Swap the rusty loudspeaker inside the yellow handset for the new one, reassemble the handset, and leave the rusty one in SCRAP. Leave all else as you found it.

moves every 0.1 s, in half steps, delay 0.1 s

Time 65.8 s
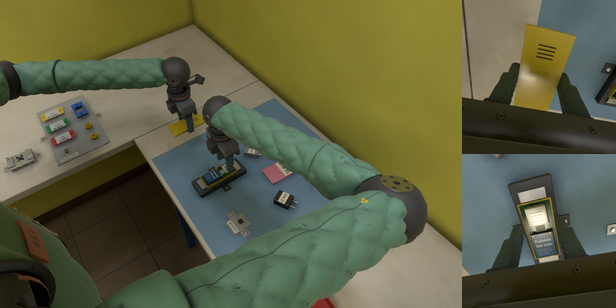C550 R482717423500600499555499416046e557632326 L450710460500600500555500416052e324650453

R478502486
R461506472
R453514466
R458520470
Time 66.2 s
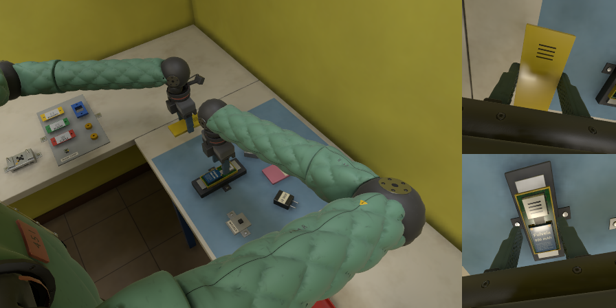C550 R478718420500600500555500416049e557634325 L450710461500600500555500416052e324650453

R475522480e485518509
R492520491e488512509
R500512497
hold
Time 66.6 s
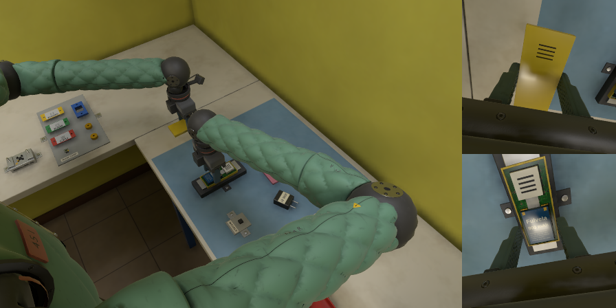C550 R472723416500600500555500416049e555637326 L450710460500600500555500416052e324650453

hold
hold
R500496497500500500482
hold
hold
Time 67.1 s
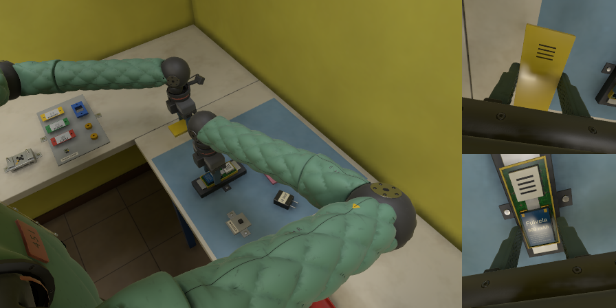C550 R472723417500600500555500416049e555637326 L450710460500600500555500416052e324650453

hold
hold
R500498497
R500498497500500500495
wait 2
R499482494
R501468486
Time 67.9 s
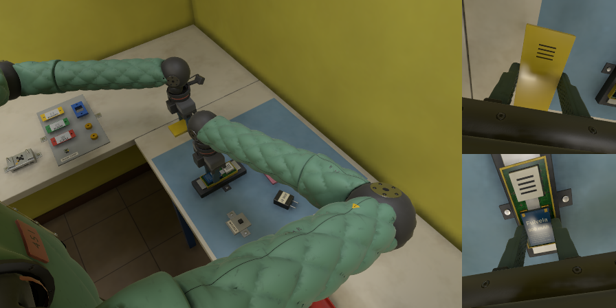C550 R472723416500600500555500416035e555637326 L450710460500600500555500416052e324650453

R506468457
R511478425e532490456
R513494409e535494446
R514512407
